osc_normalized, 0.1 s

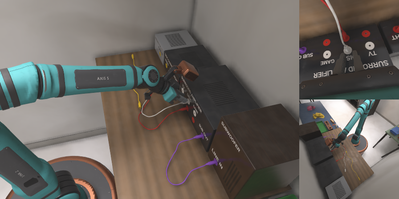R 586 295 894, 71 18 -68, -25 97 0, 21. Camera 435 -369 1580, 1 69 -72, 100 -2 0

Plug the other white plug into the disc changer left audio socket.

[-0.048, 0.107, -0.002, -0.012, 0.001, 0.114, 0.63]
